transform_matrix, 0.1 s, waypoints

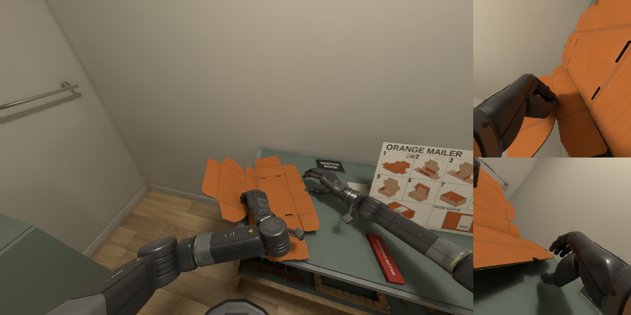R 554 -320 864, 59 45 -67, 53 41 74, 51, tips 15 14 124, 21 79 126, 4 79 125, -12 80 122, -28 81 109. L 446 -57 862, 41 37 -83, -91 16 -37, 0, tips 14 -48 122, 22 -50 125, 5 -50 125, -12 -51 122, -28 -53 109. Base. Head 0 38. Camera 96 -3 1397, 76 0 -65, 0 -100 0
right matrix: -0.606 0.534 0.590 0.554 0.795 0.409 0.448 -0.320 -0.002 0.741 -0.672 0.864; gripper: 0.051; thumb: 0.015 0.014 0.124; index: 0.021 0.079 0.126; middle: 0.004 0.079 0.125; ring: -0.012 0.080 0.122; little: -0.028 0.081 0.109
left matrix: 0.005 -0.913 0.407 0.446 -0.913 0.162 0.374 -0.057 -0.407 -0.374 -0.833 0.862; gripper: 0.000; thumb: 0.014 -0.048 0.122; index: 0.022 -0.050 0.125; middle: 0.005 -0.050 0.125; ring: -0.012 -0.051 0.122; little: -0.028 -0.053 0.109
base: 0.000 0.000 0.000
head: -0.002 0.664

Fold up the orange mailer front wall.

right matrix: -0.599 0.538 0.594 0.553 0.801 0.398 0.447 -0.305 0.004 0.744 -0.669 0.854; index: 0.021 0.080 0.126; middle: 0.004 0.080 0.126
left matrix: 0.000 -0.911 0.411 0.446 -0.918 0.164 0.362 -0.057 -0.397 -0.377 -0.837 0.862; gripper: 0.019; thumb: 0.014 -0.024 0.124; index: 0.023 -0.074 0.127; middle: 0.004 -0.078 0.127; ring: -0.013 -0.080 0.124; little: -0.031 -0.079 0.112
head: -0.016 0.660
